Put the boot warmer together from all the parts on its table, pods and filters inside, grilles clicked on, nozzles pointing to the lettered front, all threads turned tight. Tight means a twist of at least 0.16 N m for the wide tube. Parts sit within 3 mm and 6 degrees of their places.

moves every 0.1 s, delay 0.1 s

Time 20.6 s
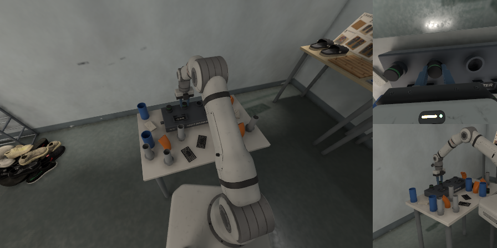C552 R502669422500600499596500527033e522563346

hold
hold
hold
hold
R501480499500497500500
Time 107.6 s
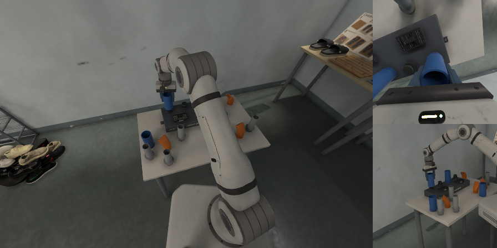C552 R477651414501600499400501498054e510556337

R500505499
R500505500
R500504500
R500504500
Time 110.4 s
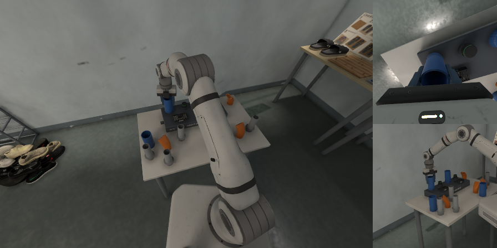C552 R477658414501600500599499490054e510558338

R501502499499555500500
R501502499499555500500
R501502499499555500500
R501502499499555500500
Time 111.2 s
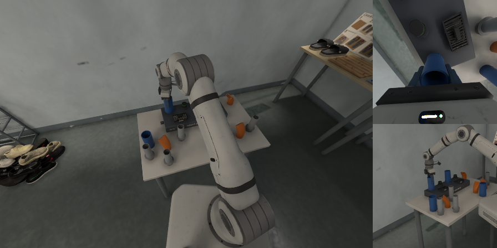C552 R477658414501600500484500401054e509558338

R500502500500551501500
R500502500500543501500
R500502500500530500500
R500502500500514500500
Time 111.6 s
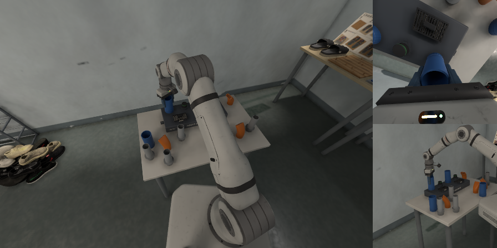C552 R477658414501600499425501434054e509559339

hold
hold
R500500500
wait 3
R500500500500500500511
hold
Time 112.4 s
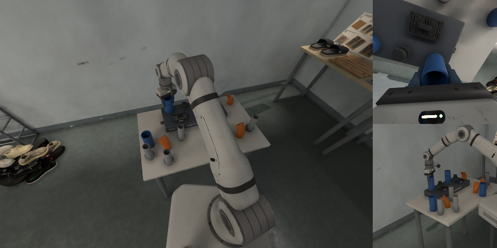C552 R477658414501600499420501440054e509559339

hold
hold
R500500500500499500500
R500500500500488500500
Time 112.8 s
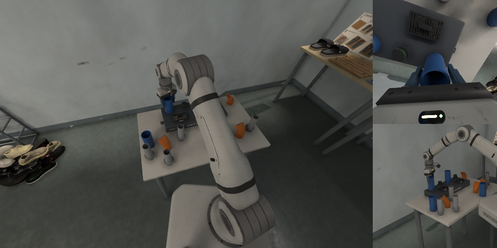C552 R477659414501600499420501440065e509559339

R500501500500474501500
R500501499500460501500
R501500499500451500500
R500500500500446500500
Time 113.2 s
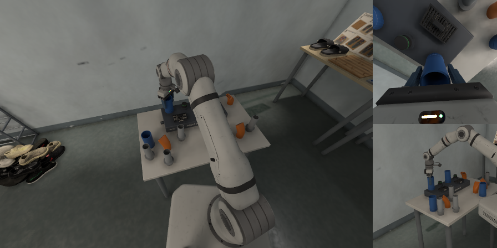C552 R477659414501600499454500411065e510559339

R500500500500445500500
R500500500500445500500
R500499499500445500500
R500500500500445500500
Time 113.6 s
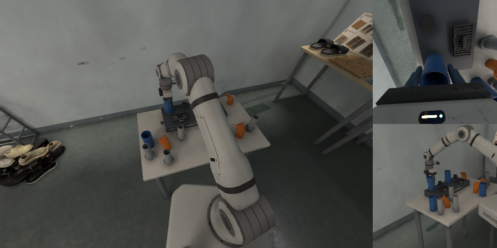C552 R477659414501600500532499405065e509559339

R500500500500446500500
R500500500500446500500
R500499500500445500500
R501500500500445500500
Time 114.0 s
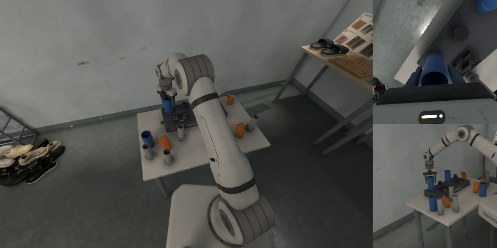C552 R477659414501600500591499458065e509559339

R501500500500445500500
R500500500499445500500
R500499500499445500500
R500500500500445500500
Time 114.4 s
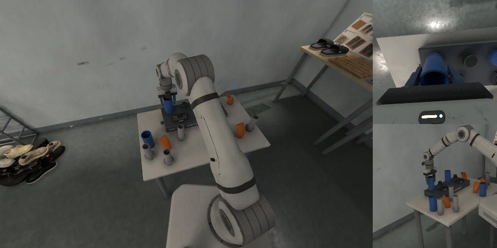C552 R478659414501600499593500537065e510559339

R500500500500445500500
R500500499500445500500
R500500500500446500500
R500499500500446500500
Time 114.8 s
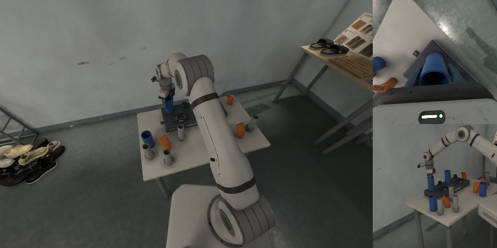C552 R478659414501600499537500593065e510559339

R500499500500445500500
R500500500500445501500
R500500500500446501500
R500500500500452500500
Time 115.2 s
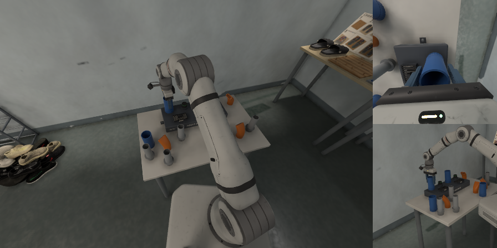C552 R478659414501600499458501591065e510559339

R499500500500460500487
R500499500500475500500
R500499500500490500500
hold
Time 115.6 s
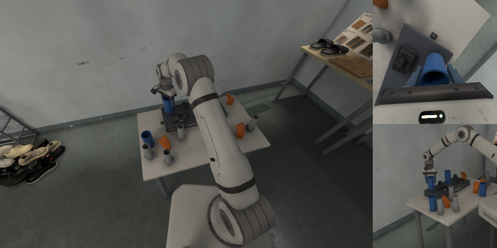C552 R477659415501600499420501560058e509559339

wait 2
R500500499500501500500
R500500499500512500500
R500500499500526500500
R500500499500540500500
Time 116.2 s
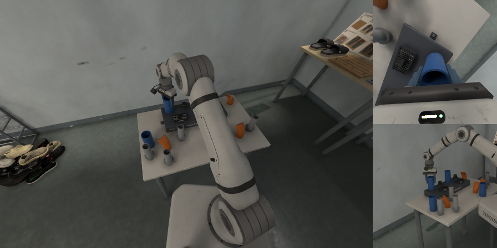C552 R477659414501600499424501565055e510559339

R500500500500550500500
R500500500500554500500
R500500500500554500500
R500501500500555499500
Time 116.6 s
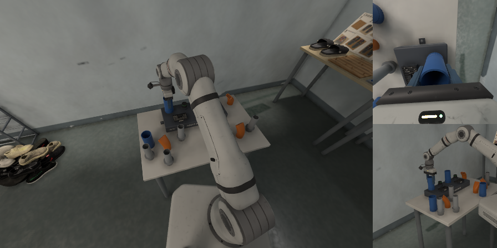C552 R478659414500600499482501598055e510559339

R500501500500555499500
R500501500500555499500
R500501500500555500500
R500501500500555500500
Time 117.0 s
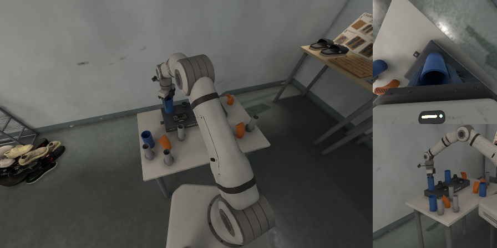C552 R477659414500600500559500581055e510559339

R500501501500554500500
R500501501500554500500
R501501501500555500500
R501501501499555500500
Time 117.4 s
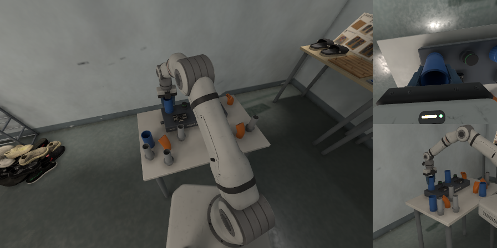C552 R477659414500600500599500513055e510559339

R501501501499555500500
R501501501500555500500
R501501500500555500500
R501501500500555500500
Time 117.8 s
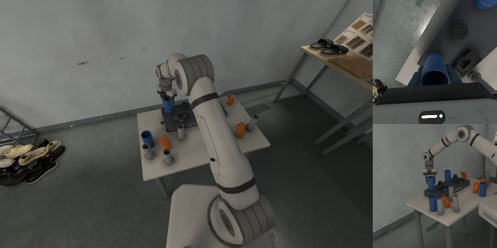C552 R477659414501600500578499437055e509559339

R501501500499555500500
R502501500500555500500
R502501500500555500500
R502501500500555500500
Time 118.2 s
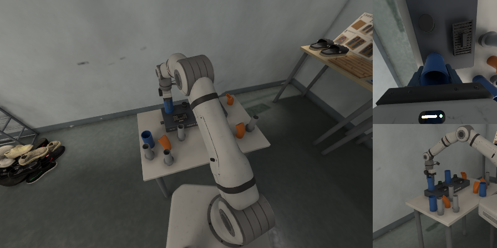C552 R477659414501600500508500400055e509559339

R502501499500554500500
R501501499500548500500
R501501499500540500500
R501501499500525500500
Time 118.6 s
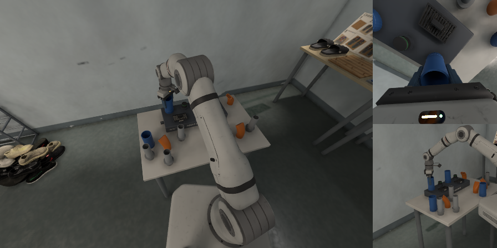C552 R477660414501600500436501423055e509559339

R501501499500510500500
hold
hold
R500500500500500500500
